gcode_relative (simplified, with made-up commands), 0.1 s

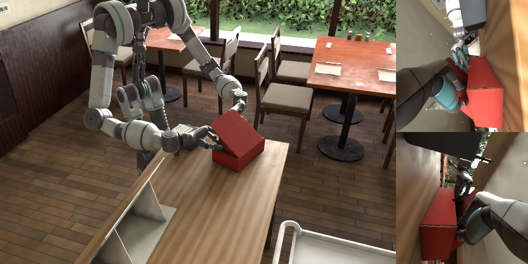R 697 -97 106, 88 39 -25, -30 89 35, 4, tips 21 33 153, 29 56 153, 6 58 153. L 688 83 106, 91 -33 -25, 23 91 -35, 1, tips 21 -36 153, 31 -56 153, 7 -59 153. Base. Camera 1636 -1202 1111, -59 59 -54, 71 70 -1

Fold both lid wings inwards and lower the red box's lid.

T1 G91 G1 X-1.3 Y-1.3 Z1.5 A0.0 B0.0 C0.0 S2.2
T1 M100 (index) -0.1 1.6 0.4
T1 M100 (middle) 0.0 1.5 0.0
T2 G91 G1 X0.0 Y0.0 Z0.0 A0.0 B0.0 C0.0 S0.1
